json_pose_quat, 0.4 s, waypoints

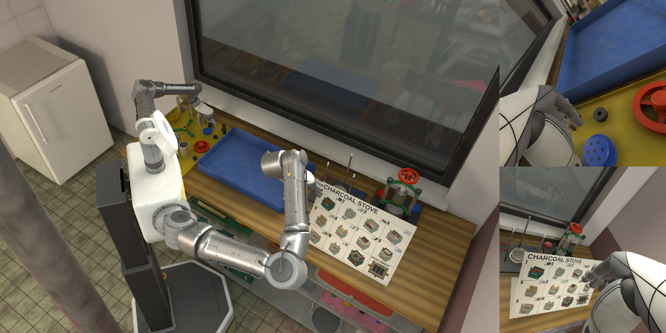R 534 -176 1255, 0 0 -100, 100 0 0, 104, tips 9 -10 133, 25 112 135, 7 113 135, -11 113 131. L 348 741 834, 0 0 -100, -86 52 0, 47, tips 12 -7 134, 16 -95 135, 6 -47 80, -11 -43 72. Base. Camera 118 -1015 2407, 18 65 -74, 96 -27 -1
{"right": {"position": [0.534, -0.176, 1.255], "rotation": [0.000, 0.707, 0.707, -0.001], "gripper": 0.104, "thumb": [0.009, -0.010, 0.133], "index": [0.025, 0.112, 0.135], "middle": [0.007, 0.113, 0.135], "ring": [-0.011, 0.113, 0.131]}, "left": {"position": [0.348, 0.741, 0.834], "rotation": [0.000, -0.491, 0.871, 0.001], "gripper": 0.047, "thumb": [0.012, -0.007, 0.134], "index": [0.016, -0.095, 0.135], "middle": [0.006, -0.047, 0.080], "ring": [-0.011, -0.043, 0.072]}, "base": [0.000, 0.000, 0.000]}

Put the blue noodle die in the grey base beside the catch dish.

{"right": {"position": [0.533, -0.176, 1.255], "rotation": [0.000, 0.707, 0.707, 0.000]}, "left": {"position": [0.346, 0.740, 0.824], "rotation": [0.003, -0.490, 0.872, -0.001], "gripper": 0.046, "thumb": [0.011, -0.007, 0.134], "ring": [-0.010, -0.043, 0.071]}, "base": [0.000, 0.000, 0.001]}
